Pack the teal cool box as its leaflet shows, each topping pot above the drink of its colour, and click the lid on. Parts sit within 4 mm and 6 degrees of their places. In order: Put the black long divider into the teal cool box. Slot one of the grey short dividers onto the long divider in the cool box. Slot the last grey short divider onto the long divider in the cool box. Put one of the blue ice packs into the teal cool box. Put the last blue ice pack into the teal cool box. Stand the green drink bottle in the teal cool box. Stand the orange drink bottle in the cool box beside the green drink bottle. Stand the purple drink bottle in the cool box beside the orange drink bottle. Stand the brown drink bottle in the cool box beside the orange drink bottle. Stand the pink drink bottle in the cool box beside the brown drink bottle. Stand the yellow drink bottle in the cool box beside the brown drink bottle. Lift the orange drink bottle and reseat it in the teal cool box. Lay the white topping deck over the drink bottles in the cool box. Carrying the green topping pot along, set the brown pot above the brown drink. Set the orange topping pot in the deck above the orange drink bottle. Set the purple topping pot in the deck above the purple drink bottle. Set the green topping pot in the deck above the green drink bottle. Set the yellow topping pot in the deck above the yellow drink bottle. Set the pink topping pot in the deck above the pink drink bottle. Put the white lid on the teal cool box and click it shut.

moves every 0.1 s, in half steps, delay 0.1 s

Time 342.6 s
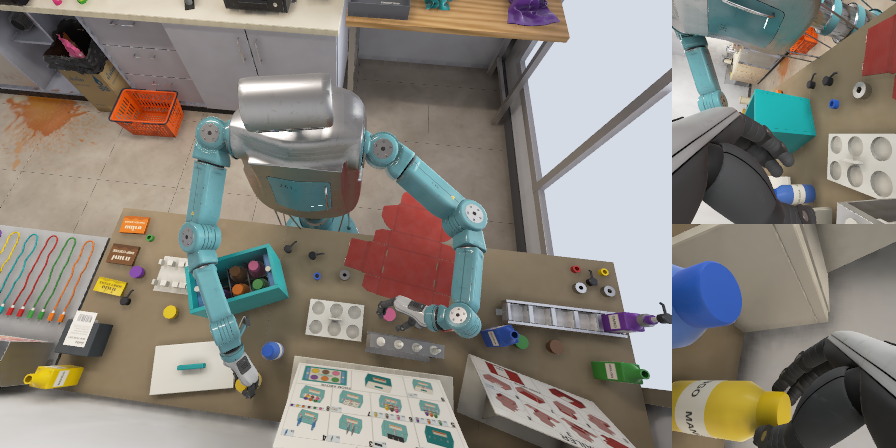C568 R427766227466584457573495431033t515522625i521570625m504570626e398717328 L539737270460585466572506431043t515482625i521424626m504425625e589702335

R500490500t502525492i499484495
R500470500500502500500t502526492i499482495m500489496
R501444498498506499500e483476494
R503422499498512499500
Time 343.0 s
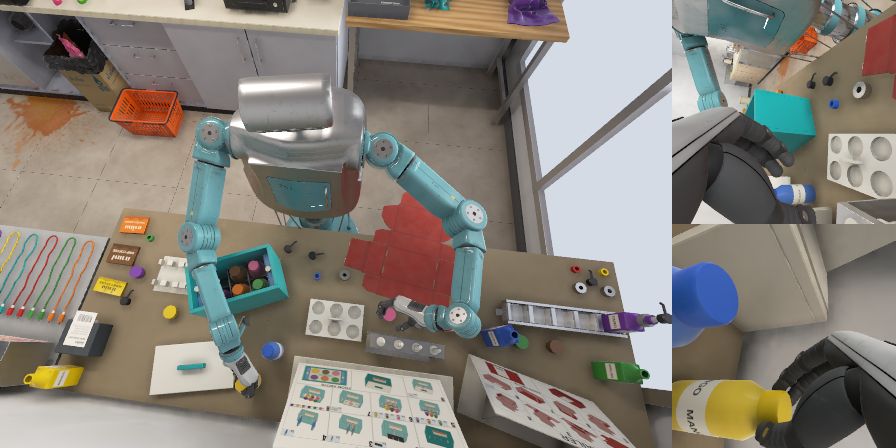C568 R427764227465584458572495431030t516525624i521569625m503569626e397717328 L539737270460585466572506431043t515482625i521424626m504425625e589702335

R503406499501518498500
R503394499501524498500
R503388499500528500500
R502386501500530500500
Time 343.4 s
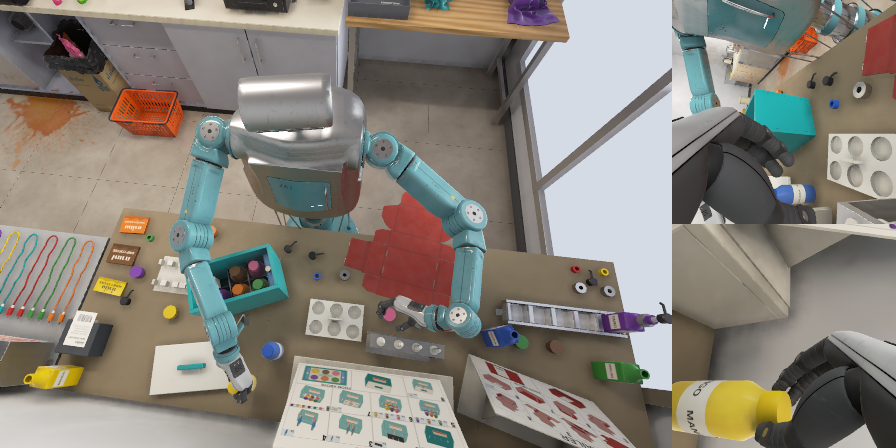C568 R427746227461584462563494423029t516524624i521569625m503569625e395709326 L539737270460585466572506431043t515482625i521424626m504425625e589702335

R498386508501532498500
R496388516501532498500
R488400532500534500500
R481416555502534501500e483464498
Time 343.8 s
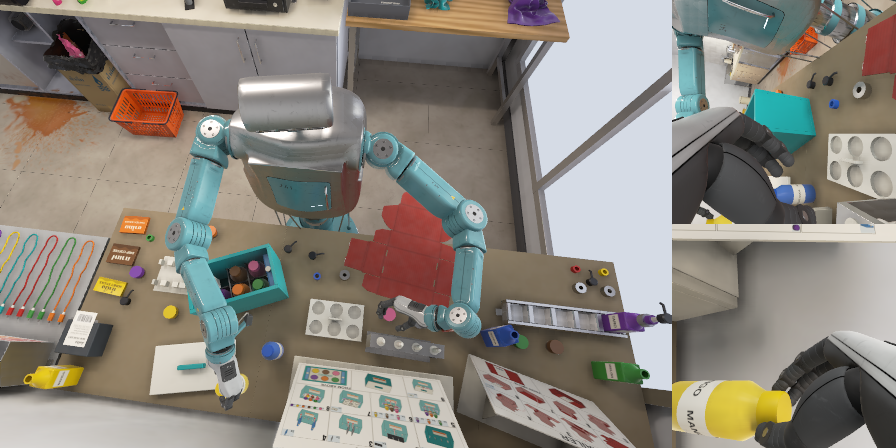C568 R426723229455585472544494411029t516524624i521569625m503569625e398698322 L539737270460585466572506431043t515482625i521424626m504425625e589702335

R470440577503534499500e461482507
R463462591501532498500e449500512
R462478597500530500500e446510518
R460484601502530501500
